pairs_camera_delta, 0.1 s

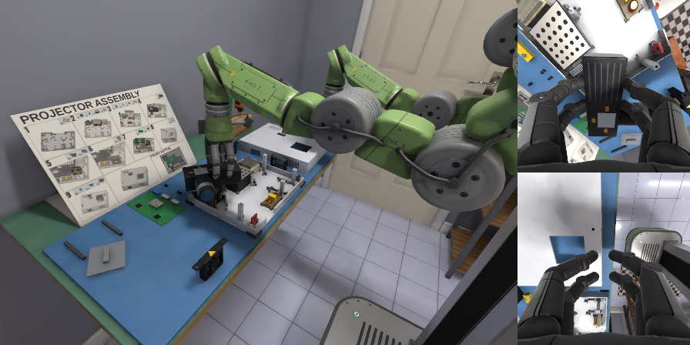R 238 -138 953, -7 84 53, 86 32 -40, 14, tips 18 -15 146, 18 15 146, -18 16 146, -18 -15 146. L -107 -15 706, -6 85 52, 35 51 -79, 50, tips 19 33 146, 18 -33 146, -18 -33 146, -18 33 146. Base. Camera 506, 6 -84 -53

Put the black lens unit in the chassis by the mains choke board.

R: position x=+1 y=+0 z=+0 grip=+1 index index_x=+0 index_y=+0 index_z=+0 middle middle_x=+0 middle_y=+0 middle_z=+1 ring ring_x=+0 ring_y=+0 ring_z=+0 | L: position x=+41 y=-11 z=+19 rotation rx=+1.7 ry=-15.7 rz=-9.7 grip=-15 thumb thumb_x=+0 thumb_y=-21 thumb_z=-6 index index_x=+0 index_y=+30 index_z=-10 middle middle_x=+0 middle_y=+30 middle_z=-10 ring ring_x=+0 ring_y=-30 ring_z=-10 | base forward=+0 left=+0 turn_left=+0.0
